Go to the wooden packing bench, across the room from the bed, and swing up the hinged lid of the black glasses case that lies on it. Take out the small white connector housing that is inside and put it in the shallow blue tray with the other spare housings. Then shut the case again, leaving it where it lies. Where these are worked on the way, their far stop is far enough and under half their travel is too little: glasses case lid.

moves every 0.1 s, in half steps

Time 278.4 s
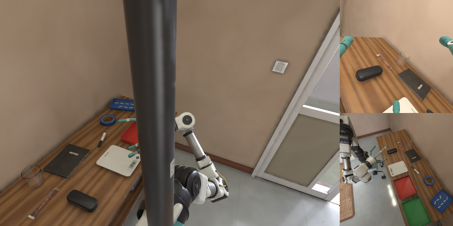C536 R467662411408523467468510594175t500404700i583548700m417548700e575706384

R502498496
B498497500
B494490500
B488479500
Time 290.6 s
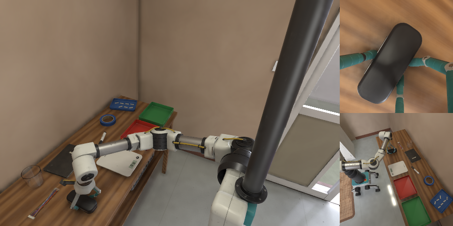C536 R419730379479597514536494593052t500454699i519519697m484518697e506666423

Rt500523497i507483499m492486500
Rt500526497i505482499m493485500
R502502496505500504500t500539492i493475495m505478495
R503504495509500509500t500546488i488472492m509475493
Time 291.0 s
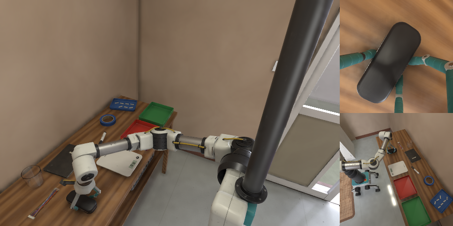C536 R419730379478597515537494593052t500452699i520518697m484516697e506666423

R505504494515500516500t500540491i489471492m508475493
R506502492517500519500i492472493m505475494
R509502491522500524500t500538492i494472494m502476496
R510502489525502526500t500538492i495472494m500476496
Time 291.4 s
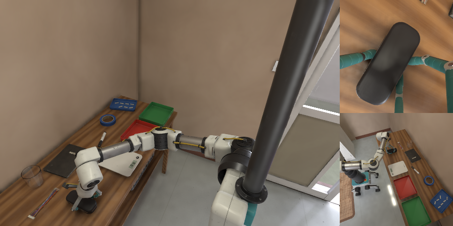C536 R419730379469593522537490592051t500452699i520517697m485516696e506666424

R511502487529502527500
R511502487530502530500i493473493m499474496e492490489
R511502485532502531500t500540492i491472493m500474496e485476486
R511504487534502532500t500541491i488471492m501473495e479464479
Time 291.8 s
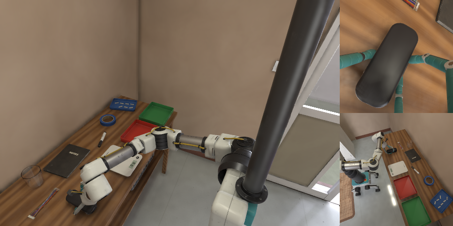C536 R420730378456582535540483590053t500452699i523517698m484515697e506664424

R511506487534502532500t500542490i487470491m504472494e473458469
R511506487534504532500e470458461
R511506487532504531500t500543490i485469490m507472493e469460454
R510508489530502530500t500544490i482469489m509472492e468462447
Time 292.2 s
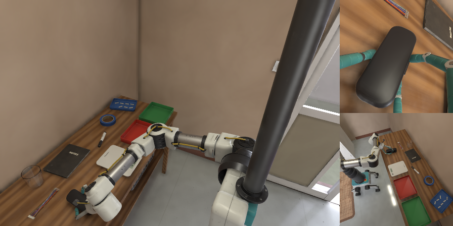C536 R421729377444567549545476586056t500452698i526517698m480515697e501658419

R510508489529502527500t500544490i479468488m510471492e469464441
R509506491525502526500i477467487m512471491e471468440
R506506492518502518500t500545489i474467486m515470491e479478452
R503504495513502511500t500546489i472466485m517470490
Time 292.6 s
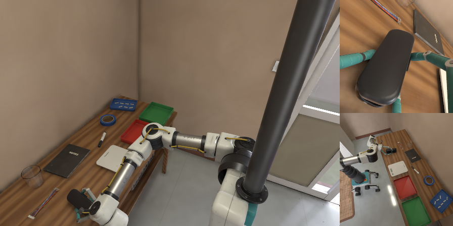C536 R421729377436552556549472582058t500453698i529516699m478514697e497652411

Ri470467484
hold
hold
R501502498t500535493i474479490m517483494
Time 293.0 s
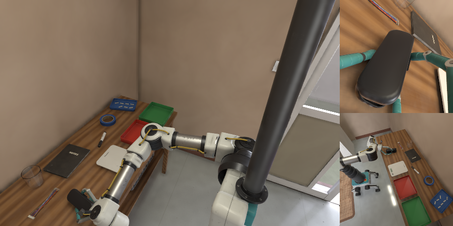C536 R421728377435550557550471582058t500453698i529516699m478514697e497651410

R501500498t500512499i492491498m504492499e494490488
R501498498t500499500i501500500m499500500e494480486
R499492497t500498500i503499500m497499500e493472483
R499482497t500498500i503499500m497500500e494468486
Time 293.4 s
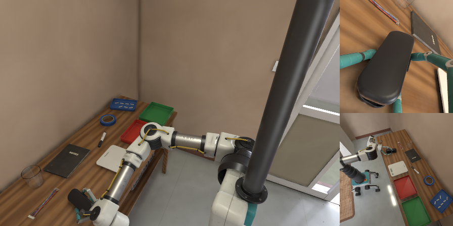C536 R421728377435549558550470581062t500451698i530518700m477516698e496649408

R501472498500500500500t500498500i502500500m498500500e495458493
R502450501491492500500t500495501i507503500m493503501e502434523
R502434505482484500500t500497501m492504501e516422559
R499432511471476500500t500493501i511506500m484508501
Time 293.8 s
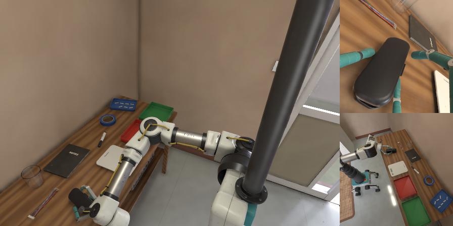C536 R421722377433551554548473584074t500446699i536520700m470518699e496640410

R499444515464472501500t500498500i506504500m489505501
R497462516462468502500t500496500i507504500m490505501
R496476518459466502500t500499500
R496484522459464502500t500501500m497502500
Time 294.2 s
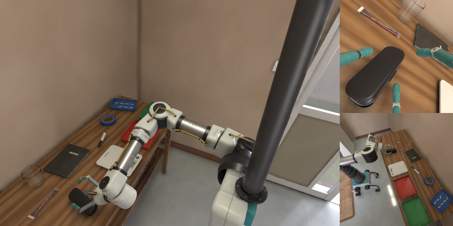C536 R420716378427558536536488593091t500443699i543525700m458524700e504632428

R497492525459464502500t500504500
R498496528459464502500t500505500
R500500529460464501500t500502500i497499500m502499500
R498502528458464500500t500505500
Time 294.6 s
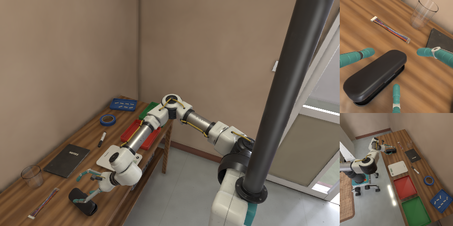C536 R419716380422562508517510598091t500447699i545525700m456526700e518633447

R495504524458464500500t500505500i494497500m506497500
R493508519457464502500t500516498i482489497m519489497e565496553
R491508514459466502500t500501500i499499500m501499500
R491504509470476503500i505503500m494503500
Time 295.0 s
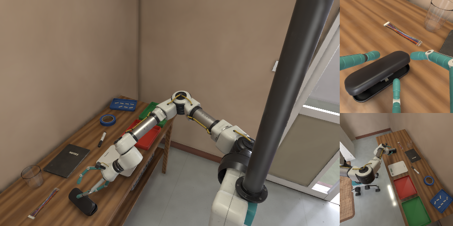C536 R419717382423561479499531595064t500458698i532518698m468519698e529633457

Rt500493501
hold
hold
hold
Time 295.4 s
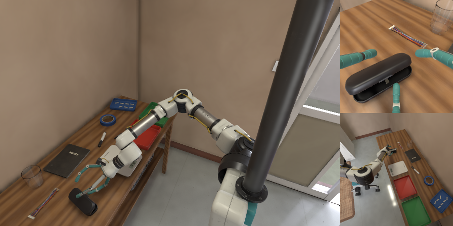C536 R418717382425557467491541591083t500452699i541524699m458524699e531631457

hold
hold
R500500473500504500500
R497502454500510500500
R496498447500512500500
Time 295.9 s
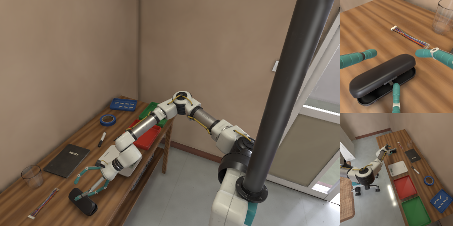C536 R417717379424557468493541591084t500452699i541524699m458524699e530634457

R494488462500512500500
R495474478
R496462485
R494458484502502501500
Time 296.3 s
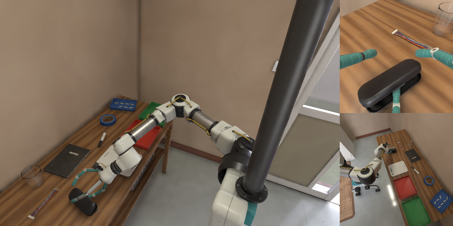C536 R416714375423557472497542591084t500452699i541524699m458524699e528638456

R490460480
R487470476
R487482476e481486484
R495504491
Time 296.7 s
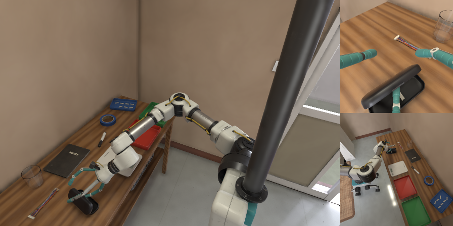C536 R414710372423557472497541591084t500452699i541524699m457525699e526635454

R507520508t500502500i499499500m503498500
R523522531501498498500t500504500i495497500m505497500
R538516549500494496500t500509499i489493499m511494499
R547508560502484492500t500514498i483490497m516491497e540424523
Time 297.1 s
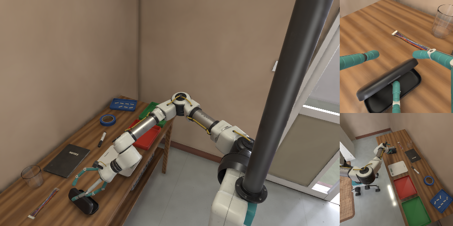C536 R418713377424558471496541591067t500458699i534519699m465520699e528635456

R552504563503476488500t500503500i499499500m502499500e524376500
R540504541502474487500t500503501i500500501m501499501e481318447
R528502540503476488500t500506501i498499502m503498502e444288385
R518500535503478488500t500511501i491495501m509495501e437310368
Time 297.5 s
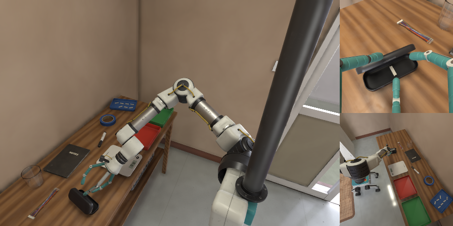C536 R425715383433563461486541590053t500467699i529516699m472516699e529614453

R513498542506480487500t500511500i490495500m510495500e452360386
R514502531506480487500t500511500i490494500m510494500e468416418
R512510517506482487500t500502499i497499499m502498499e472458442
R505512507505484489500t500507498i491495497m509495497e477480460
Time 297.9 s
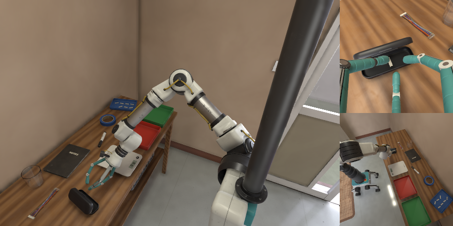C536 R427715388440567457479539590031t500478699i519511699m481511699e523596438

R504514502505484489500t500503500i498499500m502499500e480494473
R503512499503484490500t500502501e483502481
R503512499503484490500t500501501i500500502m500500502e482506482
R500512500503484490500i498498500m502499500e483508485
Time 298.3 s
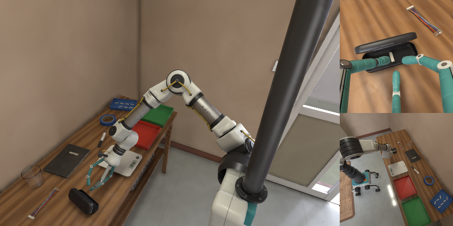C536 R428718388448571452473539588025t500481699i516509699m484509699e520595434

R501512498504482491500t500508498i490494497m510494497e485508486
R501510498504482491500t500499500i500499500m500499500e481516489
R501510498504482491500t500504499i495497499m505497499e483516490
R499510497502484492500t500498501i504503502m496503502
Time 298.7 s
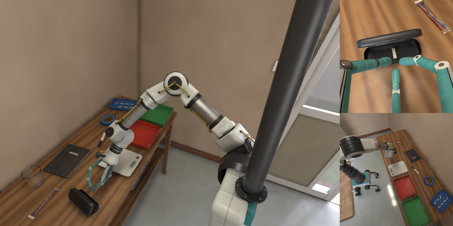C536 R428720388457574449466539586015t500484698i511506698m489506698e518596432

R500508496501484494500t500500501
hold
hold
R499498497501498498500i501500500
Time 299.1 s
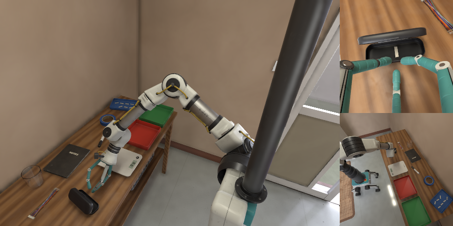C536 R428722387461575447463540584020t500483700i514508699m486509699e516598431

hold
hold
hold
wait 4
R502498496500500504500
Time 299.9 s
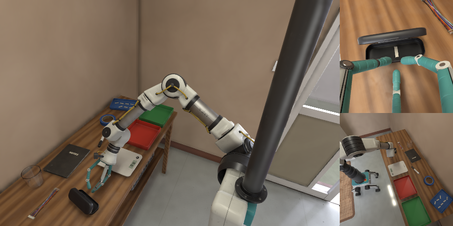C536 R428722387462576447463540584021t500483700i515508699m486509699e516598431

R502496492498500508500e506510516
R503494490496502513500e509512522
R503490490495504520500e516510527
R504488491495508524500e520514536
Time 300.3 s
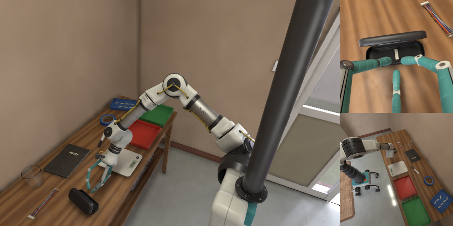C536 R428721386457572446461539583021t500483700i515508699m486509699e517599433

R506488496498510528500e529514545
R509488500502512528500e535518552
R514492507506514525500e537520553
R521496512510514520500e540522555
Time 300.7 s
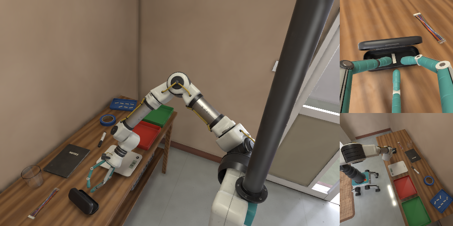C536 R428719387444565449461533586021t500483700i515508699m486509699e522600440

R528498516515514516500e540520550
R535504515516512508500e539522548
R540508515516510503500e537518542
R540508510516506499500
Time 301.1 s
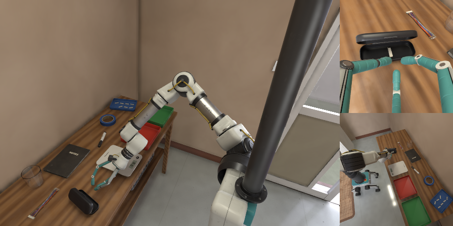C536 R432719390436565458465524591021t500483700i515508699m486509699e529604449

R539508507515504496500
R534506503
R524504500506500496500
R516502499504500497500
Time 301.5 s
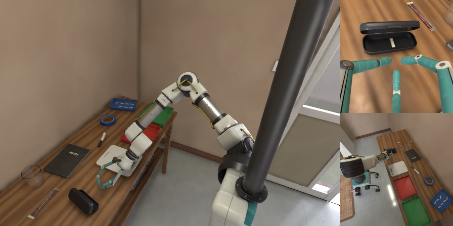C536 R437721392437568464468519593021t500483700i515508699m486509699e533606453

hold
hold
hold
hold
hold
